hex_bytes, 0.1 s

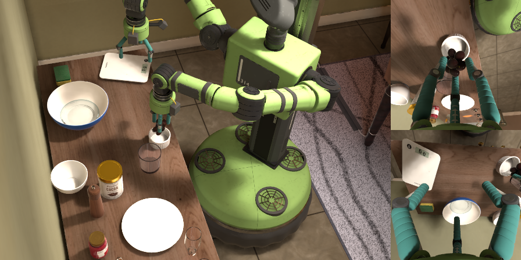R -129 1329 1419, 0 100 0, 79 0 -61, 102. L -39 1450 1211, -4 100 0, 91 3 41, 41. Camera 1560, 4 77 63, 100 -6 0

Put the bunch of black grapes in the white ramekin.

8008008008008008000007FF7F7805800800800A16
